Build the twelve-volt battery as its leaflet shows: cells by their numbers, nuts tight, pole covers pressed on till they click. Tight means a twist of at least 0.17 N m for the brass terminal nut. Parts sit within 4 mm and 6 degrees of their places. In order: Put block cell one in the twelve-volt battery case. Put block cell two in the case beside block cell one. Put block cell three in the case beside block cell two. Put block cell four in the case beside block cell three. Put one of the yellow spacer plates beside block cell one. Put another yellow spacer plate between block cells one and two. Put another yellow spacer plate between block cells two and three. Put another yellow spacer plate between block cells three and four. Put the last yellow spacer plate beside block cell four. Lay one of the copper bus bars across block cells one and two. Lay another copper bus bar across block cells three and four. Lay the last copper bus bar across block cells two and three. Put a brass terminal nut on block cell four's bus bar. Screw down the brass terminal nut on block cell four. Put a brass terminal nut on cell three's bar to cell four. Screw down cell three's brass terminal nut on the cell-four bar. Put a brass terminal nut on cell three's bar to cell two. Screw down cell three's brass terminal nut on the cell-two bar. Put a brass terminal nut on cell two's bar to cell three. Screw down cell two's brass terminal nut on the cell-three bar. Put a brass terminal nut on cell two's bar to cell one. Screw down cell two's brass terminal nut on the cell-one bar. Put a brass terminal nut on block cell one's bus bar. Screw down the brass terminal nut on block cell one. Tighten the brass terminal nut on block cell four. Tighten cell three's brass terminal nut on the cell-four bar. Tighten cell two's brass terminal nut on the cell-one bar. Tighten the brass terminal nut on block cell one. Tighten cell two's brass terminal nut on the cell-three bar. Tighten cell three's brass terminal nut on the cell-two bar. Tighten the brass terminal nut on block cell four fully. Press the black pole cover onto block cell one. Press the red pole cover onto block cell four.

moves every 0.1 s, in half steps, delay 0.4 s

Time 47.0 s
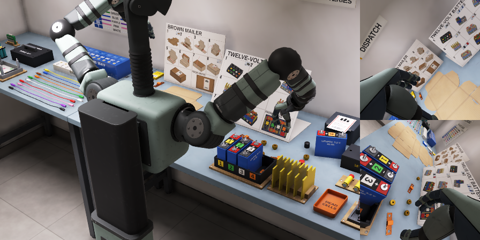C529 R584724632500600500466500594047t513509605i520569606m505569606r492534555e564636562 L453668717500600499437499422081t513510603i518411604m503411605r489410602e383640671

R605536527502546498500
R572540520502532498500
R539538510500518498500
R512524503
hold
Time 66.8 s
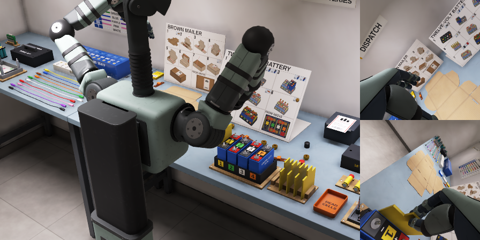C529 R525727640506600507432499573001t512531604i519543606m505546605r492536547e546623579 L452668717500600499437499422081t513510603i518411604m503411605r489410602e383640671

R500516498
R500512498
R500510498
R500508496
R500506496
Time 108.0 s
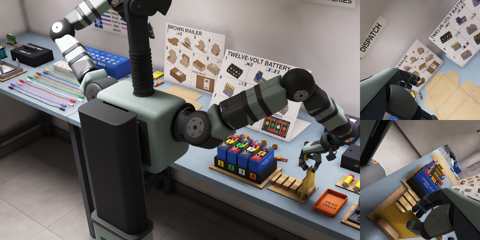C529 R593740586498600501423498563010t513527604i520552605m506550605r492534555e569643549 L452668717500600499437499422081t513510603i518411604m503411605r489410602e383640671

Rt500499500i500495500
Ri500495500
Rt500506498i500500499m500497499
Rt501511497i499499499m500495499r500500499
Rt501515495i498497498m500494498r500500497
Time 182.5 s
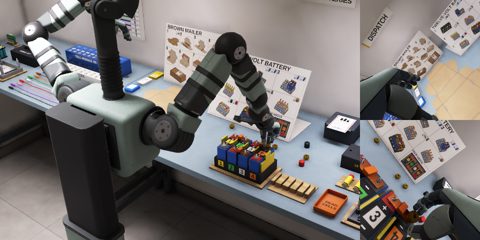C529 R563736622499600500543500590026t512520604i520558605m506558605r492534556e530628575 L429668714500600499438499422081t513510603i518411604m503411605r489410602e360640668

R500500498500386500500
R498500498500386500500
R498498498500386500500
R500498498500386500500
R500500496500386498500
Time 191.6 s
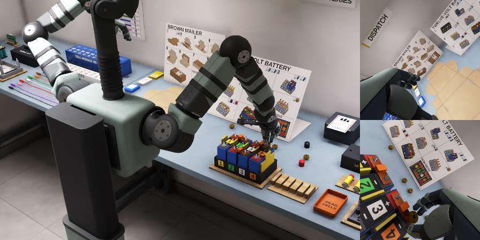C529 R563737622499600500534501594024t513521604i520558605m505558605r492534555e532629574 L429668714500600499438499422081t513510603i518411604m503411605r489410602e360640668

R498498498500386500500
R500500496500386500500
R500500496500386500500
R500500496498386498500
R500498498498388498500e500566542
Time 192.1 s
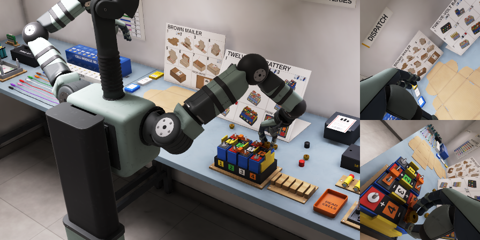C529 R564736623499600501433499575024t513521604i520558605m505558605r492534555e543644575 L429668714500600499438499422081t513510603i518411604m503411605r489410602e360640668

R498498500500386498500
R498498498500386498500e466512565
R498498498500386498500e447484577
R498496498498390498500e437482578
R496496498498408500500
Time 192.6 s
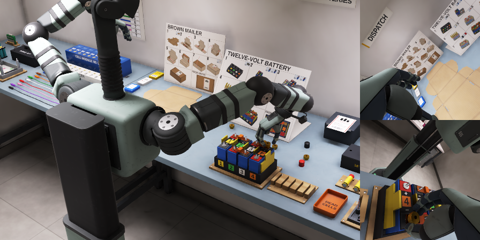C529 R565737622499600500403499477024t513521604i520558605m505558605r492534555e548665584 L429668714500600499438499422081t513510603i518411604m503411605r489410602e359640667

R498498498498450500500
R500500496500486500500
hold
hold
R497502494500506500500t500502500i500498500m500498500
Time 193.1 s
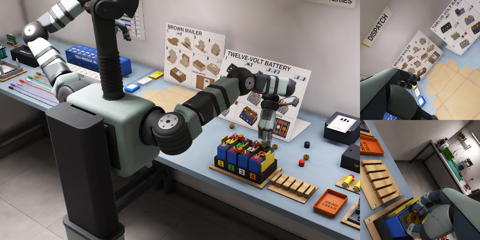C529 R564736623500600499467499406024t513521604i520558605m505558605r492534555e535665603 L428668714500600499438499422081t513510603i518411604m503411605r489410602e360640667

R497502494500512500500t500505500i500496500m500495500e500494498
R497500494500528500500i500496500
R500498496502548500500t500504500i500496500m500495500
R499500494502576500500t500504499i499498500m500498499
R501500494500598500500t502515495i499494498m499493497r500500498
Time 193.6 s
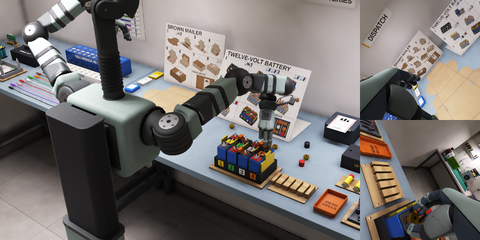C529 R564737623499600499470499405023t513522604i520557605m505557605r492534555e534665603 L429668714500600499438499422081t513510603i518411604m503411605r489410602e360640667

R501500494500610502500t504525490i498489496m499489495
R499498494500612500500t505527488i498488495m499488494r500500497
R497498494500612500500
R497498494500614500500t505526489i498487495m500487494r500500498
R498498496500614500500t504525489r500500498
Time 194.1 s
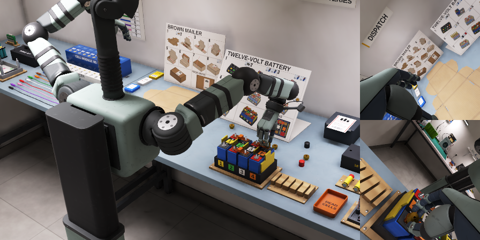C529 R564737623499600499419499441015t512526604i520553605m505553605r492534554e543661590 L428668714500600499438499422081t513510603i518411604m503411605r489410602e360640667

R498498496500614500500i498488496r500500498
R498498496502612500500t504523490i498489496m501488495r500500498
R498498498502612500500t503521492i498490497r500500498e488448431
R498498498500614500500t503519493m500489496r500501498
R498498498500612500500t503518493i498490497m499490496
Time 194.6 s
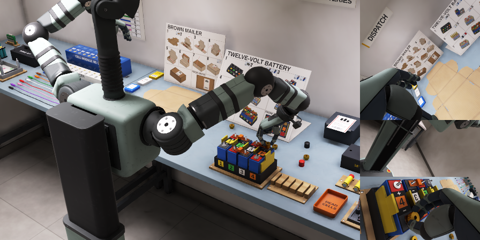C529 R564737622499600500409499541012t512527604i520552604m504553605r492534551e547649572 L429668714500600499438499422081t513510603i518411604m503411605r489410602e360640667

R498498498500612500500t503517494i498491497m499491496r500501499
R500498498500614500500t503515495r500501499e468458507
R500498498500608500500i498492497
R500498498500604500500r500501499
R500498498500600500500t501516495i498491497
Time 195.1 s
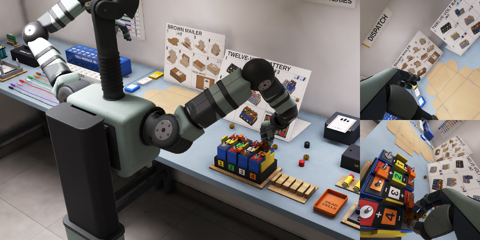C529 R563737622499600501490499599013t512527604i520553605m504553605r492535548e542636558 L429668714500600499438499422081t513510603i518411604m503411605r489410602e360640667

R500498498500596500500
R500498498500596500500t500512496i499492498m501494498
R502498498500600500500
R502498498500604500500t500511496i499493498
R502498496502608500500
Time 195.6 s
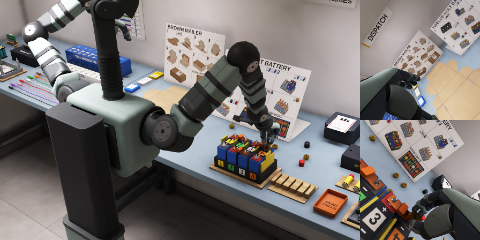C529 R563737623499600500576501565013t514527604i520553605m504553605r492536547e530628575 L429668714500600499438499422081t513510603i518411604m503411605r489410602e360640667

R504498496502614500500i498494498
R504498496500616500500
R502498496500614500500t503513496
R501498494500614500500t505515495i499494498
R501500494500598500500t506517495i499493498m499492497
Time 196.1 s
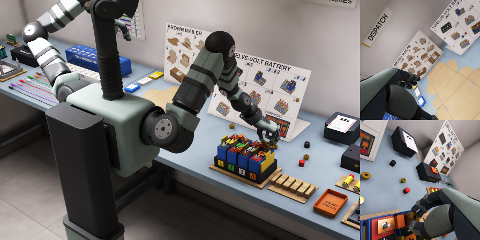C529 R564737623499600500597501476014t512526604i521553605m505553605r492536547e519634598 L428668714500600499438499422081t513510603i518411604m503411605r489410602e360640667

R500500496500558500500t506518494i499493498m499491496
Rt503513496i499496499m499493497
Rr500500501
Rt502511496m500493497
Rt503510496
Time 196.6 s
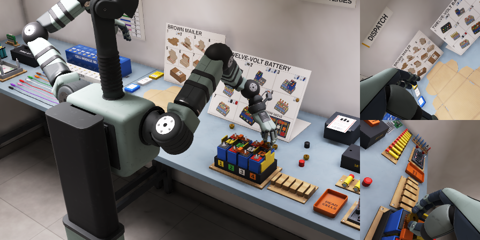C529 R564736623501600500535499406008t512531603i519549604m505553605r492536547e520648608 L429668714500600499438499422081t513510603i518411604m503411605r489410602e360640667

Rt502504499i500501500m500498499r500499502
Rt501493501i500508501m500504500r500498505
Rt501487501i501511501m500508500r500498506
Rt501485502i501512501m500509501r500499506
Rt500485502m500506500
Rt500493501i500502500m500502500
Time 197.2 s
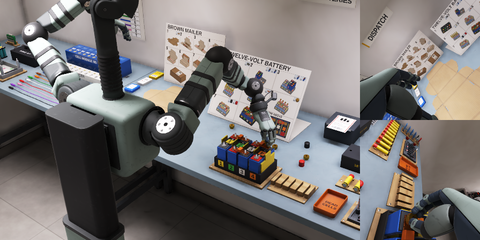C529 R564736623501600500531499405008t512531603i519550604m505553605r492535550e520648608 L428668714500600499438499422081t513510603i518411604m503411605r489410602e360640667

Rt500499500
R500492496t500502500
R500474496
R504460496500496500500
R514466501500486500500
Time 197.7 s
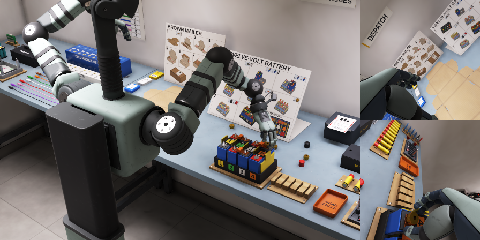C529 R564737623500600499532499405033t513516605i520561605m505561605r492534555e520648608 L429668714500600499438499422081t513510603i518411604m503411605r489410602e360640667

R531484509500472500500
R554502517500454500500
R572520523500436500500
R587534530500420500500
R597544533502412500500
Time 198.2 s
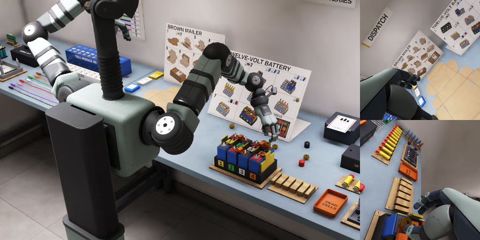C529 R566730623500600499539499408031t513518605i520561605m505561605r492534555e518645607 L428668714500600499438499422081t513510603i518411604m503411605r489410602e360640667

R597554533502412500500
R591562532502416498500
R577564527502430498500
R560562521502446500500
R535552511502466500500
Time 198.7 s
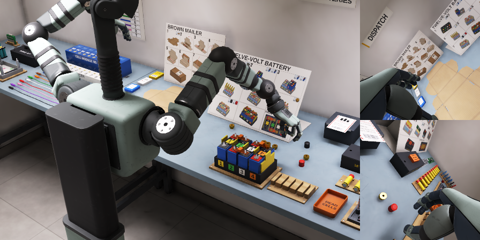C529 R588738631499600499588500452030t513518605i520561605m505561605r492534555e523648606 L428668714500600499438499422081t513510603i518411604m503411605r489410602e360640667

R516538503502484498500
R504518500502494498500
R500504498
hold
hold
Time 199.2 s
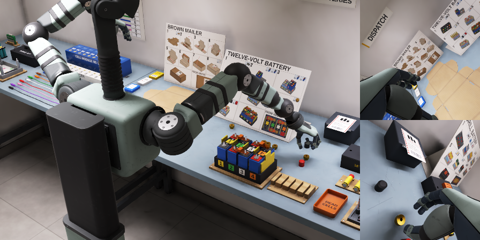C529 R604755638500600500600500501030t513518605i520561605m505561605r492534555e534662603 L429668714500600499438499422081t513510603i518411604m503411605r489410602e359640667

hold
hold
R500498500
hold
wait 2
R498520498t500499500i500501500m500501500
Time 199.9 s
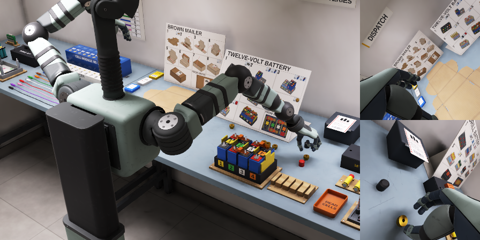C529 R604756638500600500600500502030t513518605i520561605m505561605r492534555e534663603 L429668714500600499438499422081t513510603i518411604m503411605r489410602e359640667

R498540498
R500542498
R500532498
R500516498
hold
R500498498
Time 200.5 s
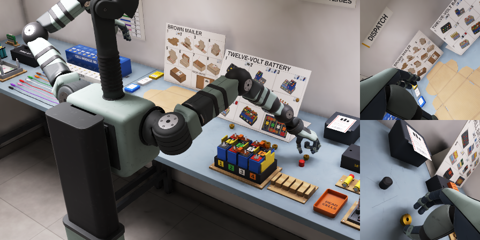C529 R604760638500600500600500502032t513517605i520562605m505562605r492534555e535666604 L428668714500600499438499422081t513510603i518411604m503411605r489410602e359640667

hold
Rt500502500i500499500m500499500
Rt500505500i500495500m500496500
Rt500505500
Rt500505500i500495500m500496500
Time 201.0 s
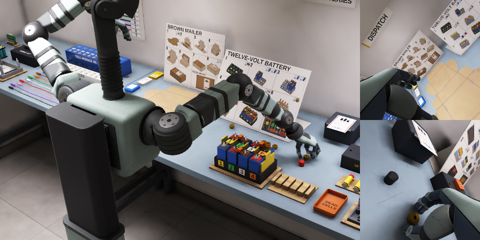C529 R604764638500600500600500502032t513517605i520562605m505562605r492534555e535670604 L428668714500600499438499422081t513510603i518411604m503411605r489410602e359640667

Rt500504500i500495500m500496500
Rt500504500i500495500m500496500
Rt500504500i500495500m500496500
Rt500504500i500495500m500496500
Rt500499500i499500500m500495500
Rt500503499i499498499m500499500
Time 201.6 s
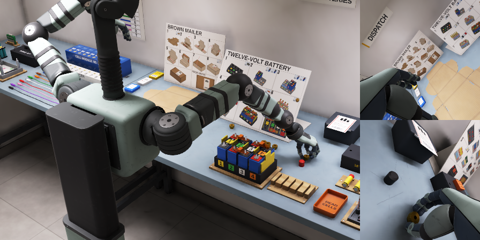C529 R604764638500600500600500502020t513523605i520555605m505556605r492534555e535670604 L429668714500600499438499422081t513510603i518411604m503411605r489410602e359640667

Rt501510497i499496498m500498498r500500499
Rt501513496i499494498m500498498r500500497
R498494498m500497498
R498470498500496500500t500510498m500496499
R494444497500484500500r500500498
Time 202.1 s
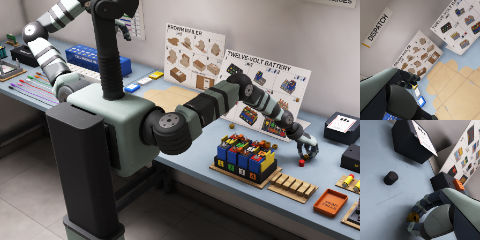C529 R604764638500600500600500502016t513524605i520553605m505553605r492534555e535670604 L429668714500600499438499422081t513510603i518411604m503411605r489410602e359640667

R481432492500452500500r500500498
R469432491500420500500
R463444489500402502500t501510497m500495498r500500498
R461456490500398502500t502512496i499493498r500500498
R463464491500396500500t502513496m500494498r500500498
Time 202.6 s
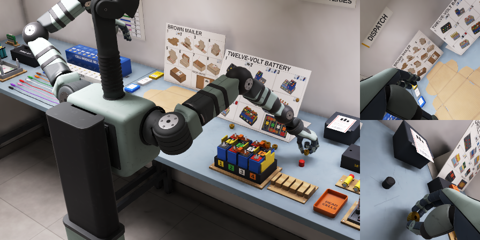C529 R602755638500600500598500518014t512526605i520553605m505554605r492534552e535659601 L429668714500600499438499422081t513510603i518411604m503411605r489410602e359640667

R461466494500394500500i499492498r500501498
R461468492500394500500t501513496
R461470490500394500500
R461474490500392502500m500494497r500501499
R461478492500394502500
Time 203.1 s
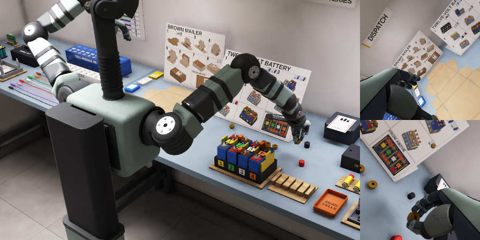C529 R592743636499600500544500590014t513526604i520553605m505554605r492534549e540647586 L429668714500600499438499422081t513510603i518411604m503411605r489410602e360640667

R463480491500402500500
R465482491500410500500
R469484489500414498500e523586490
R471484487500414498500e510566501
R467482489498410500500t501512496i498493498m500495498e498538520
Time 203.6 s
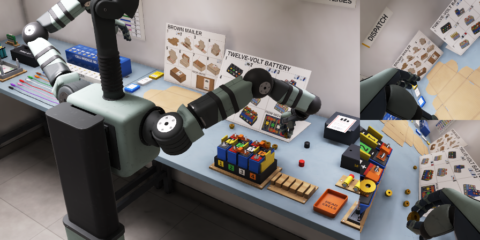C529 R582736635499600501451499587014t513526604i520552605m505553605r492536547e549660580 L429668714500600499438499422081t513510603i518411604m503411605r489410602e360640667

R461482490498402500500e487516537
R455480494500396500500e478506550
R455482494500394500500t502513496m500494498e471490555
R457484494498394500500e465464555
R457486492498394500500e457450556
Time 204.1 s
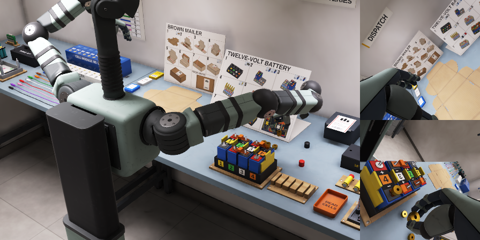C529 R575732633500600500405500530014t513526604i520552606m505553605r492536547e551673580 L429668714500600499438499422081t513510603i518411604m503411605r489410602e359640667

R457488492500394500500e447442557
R461490492500396498500e437444558
R465494491500404500500e437462556
R471500493500426500500e446482547
R479506494500448500500e452496543
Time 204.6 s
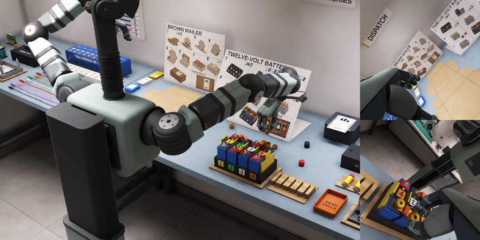C529 R564728632499600499422499437014t513526604i520553606m505553605r492536547e543666593 L429668714500600499438499422081t513510603i518411604m503411605r489410602e360640667

R485510493500456500500e446504545
R488518495500466500500e444512545
R491530495500484500500e461522534
R497530494500496500500e484520518
hold
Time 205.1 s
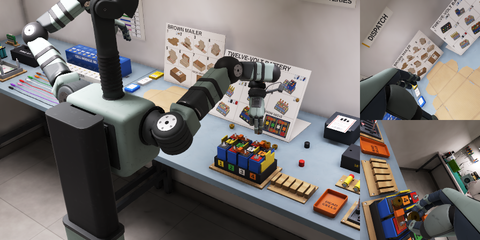C529 R556728631500600499486499401014t513526604i520553606m505553605r492536547e524657610 L429668714500600499438499422081t513510603i518411604m503411605r489410602e360640667

hold
hold
hold
hold
Rt500513496
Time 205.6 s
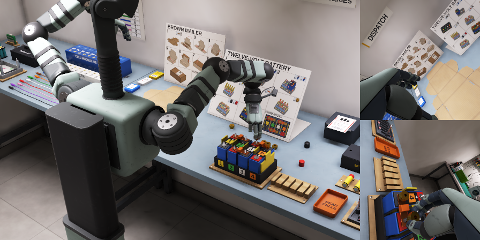C529 R556733631500600499493499400014t513526604i520553606m505553605r492536547e518660615 L429668714500600499438499422081t513510603i518411604m503411605r489410602e359640667

R499500494
hold
Rt500509497i500494498m499496498
R499500494
hold
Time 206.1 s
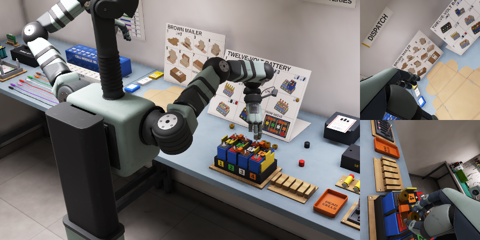C529 R555733631500600499493499400014t513526604i520553606m505553605r492536547e518660615 L428668714500600499438499422081t513510603i518411604m503411605r489410602e359640667

Ri499496499m500496499
R497502494
hold
R497504494e498498500
R499504494e496496500
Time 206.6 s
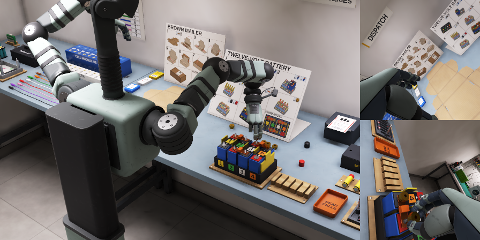C529 R556733630500600499493499400014t512526604i521552605m504553605r492536547e518660615 L428668714500600499438499422081t513510603i518411604m503411605r489410602e359640667

R499506494e496502502
R500508496t502508498i499495498e498504502
R500506496e502502500
Re504500498
hold
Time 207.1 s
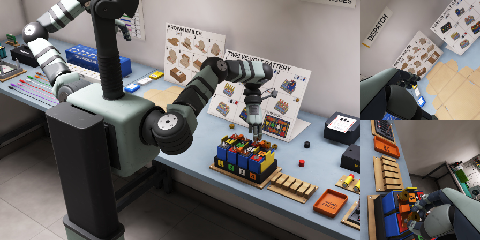C529 R555735630500600499493499400014t512526604i521552606m505554605r492536547e516660616 L428668714500600499438499422081t513510603i518411604m503411605r489410602e360640667

hold
R500502496500504500500t501510497
R500506496500510500500t501511497i498494499m500495498
R499506494500526500500
R499504494502544500500
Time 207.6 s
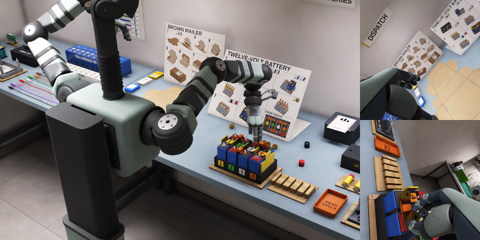C529 R555735630500600499493499400014t513526604i521552605m505553605r492536547e516660616 L428668714500600499438499422081t513510603i518411604m503411605r489410602e360640667

R499500494502572500500t501512497i499494498
R500500496500596500500t502515495i499493497m500494497
R500500496500610502500t502517494i499492497m500493497
R499500494502616502500
R499500494502616500500
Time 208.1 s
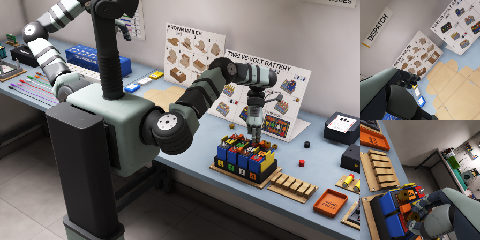C529 R555737630500600499460499408014t513526604i520552606m505553605r492536547e527658608 L428668714500600499438499422081t513510603i518411604m503411605r489410602e360640667

R500500496500616500500t502514496i498494498m500494498
R500500496500616500500t503516495i498493498m500493497
R500500496500616500500t503513496i498494498m500494498
R500500496500616500500t503510497i499495498m501495498e512454413
R498500496502614500500t503512497i499493498m501494498
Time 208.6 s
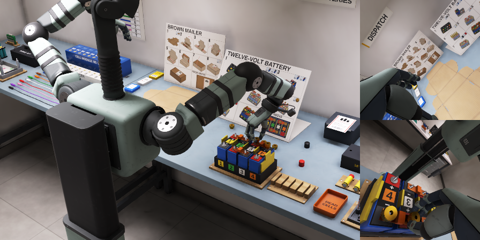C529 R555737630499600499401499489013t512527604i521551605m504553605r492536547e543654587 L429668714500600499438499422081t513510603i518411604m503411605r489410602e359640667

R498500496502616500500t502510497i499494498m500495498
R500500496500616500500t502513496i498494498m500494498
R500500498500616500500t503514495i498493498m500493497
R500500498500614500500t503516495i498492498m500492497
R500500498500610500500i498491497
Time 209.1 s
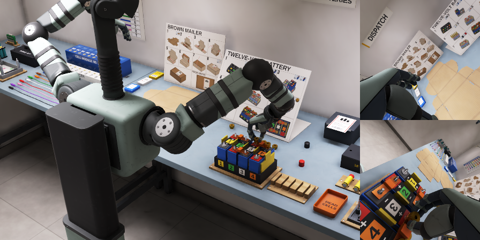C529 R554737630499600501444499583013t512526604i521551605m505554605r492536547e545642565 L429668714500600499438499422081t513510603i518411604m503411605r489410602e360640668

R500500498500604500500t503515495
R500500498500600500500
R500500498498594500500
R500500498498592500500
R500500498500594500500
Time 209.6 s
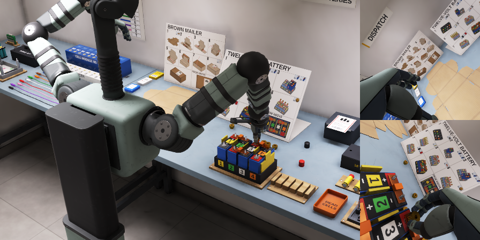C529 R554737630499600501542500591013t513527604i520552605m505554605r492536547e539633564 L429668714500600499438499422081t513510603i518411604m503411605r489410602e360640668

R500500496500600500500
R502500496500608500500
R502500496500614500500
R502500496500616500500
R502500496500618500500
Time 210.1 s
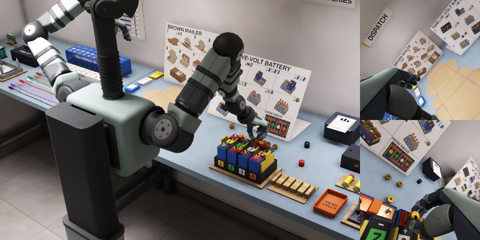C529 R554737630499600500597501525013t513527604i520552605m505554605r492536547e522630590 L428668714500600499438499422081t513510603i518411604m503411605r489410602e360640668

R502500496500616500500
R499500494500616500500
R499500494500616500500e489578551
R500500496500616502500e482580548
R500500496502616502500
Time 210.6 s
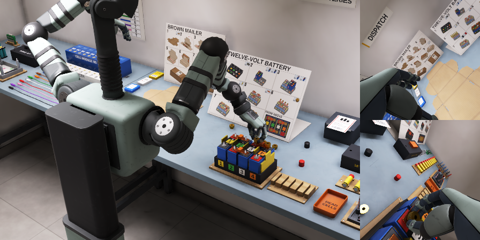C529 R555737630500600499569500427013t513526604i520552605m505553605r492536547e517643607 L428668714500600499438499422081t513510603i518411604m503411605r489410602e360640667

R500500496502614500500e516578517
R500500496502614500500e536552495
R500500496500614502500e561522468
R501500494500614504500e579500445
R501500494502612502500e588496428
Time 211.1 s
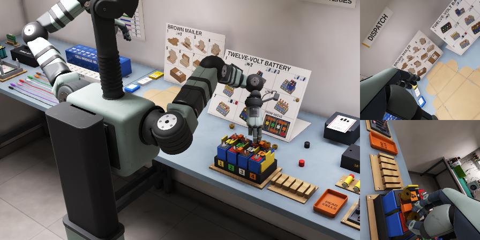C529 R555737630500600499467500406013t513526604i520551605m505553605r492536547e517663616 L428668714500600499438499422081t513510603i518411604m503411605r489410602e360640667

R500498496500584502500e565502442
R500498496500538502500
R500498496500508500500
Rt501513496i499494498m500494497
Rt501510497i499495499m500495498
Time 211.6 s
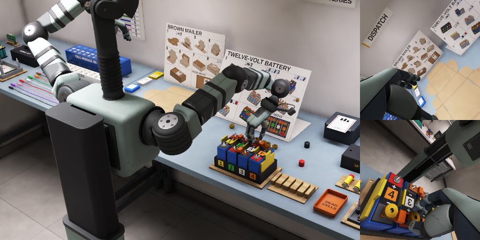C529 R555737630499600499403499474013t513526604i520551605m505553605r492536547e535664603 L429668714500600499438499422081t513510603i518411604m503411605r489410602e359640667

Rt500505499i499498499m500498499
R500496496502496500500t501500500i499500500m500499500
R498494496502490500500t500499500m500501500
R498496496500482500500i500500499
R498498498500454500500t500499500i500500499
